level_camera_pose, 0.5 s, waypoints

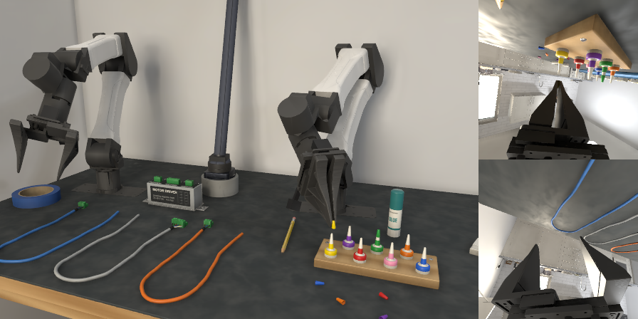R -423 244 847, -12 80 -59, 94 29 20, 75. L 160 289 685, 20 47 -86, 98 -1 22, 4. Camera 1169, 0 25 97, 100 0 0
R394561462488580441594529520075 L540572421520547414598499522004

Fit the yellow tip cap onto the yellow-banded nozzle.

L540574422519547414598500522000
